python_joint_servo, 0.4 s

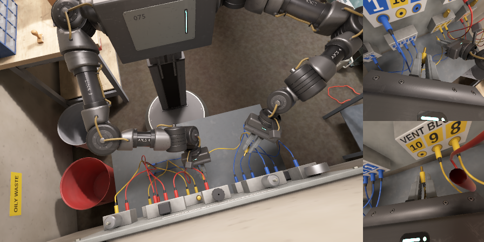R joints 66 5 -101 88 -43 -62 152, 579 36 153, 69 16 -70, 1 -98 -21, 10. L joints 86 55 -93 122 -46 -18 111, 538 207 321, 45 -46 -76, -64 -77 9, 10. Torso joints 915. Base. Camera 649 -33 1078, -33 4 -94, 22 97 -4
right.servo_j([1.158, 0.093, -1.755, 1.532, -0.751, -1.088, 2.653])
right.gripper.move(0.010)
left.servo_j([1.496, 0.957, -1.630, 2.129, -0.806, -0.317, 1.931])
left.gripper.move(0.010)
torso.move(0.915)
base.move(0.000, 0.000, 0.000)

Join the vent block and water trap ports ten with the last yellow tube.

right.servo_j([1.162, 0.102, -1.753, 1.518, -0.726, -1.067, 2.621])
right.gripper.move(0.000)
left.servo_j([1.500, 0.957, -1.629, 2.129, -0.809, -0.314, 1.934])
left.gripper.move(0.000)
torso.move(0.914)
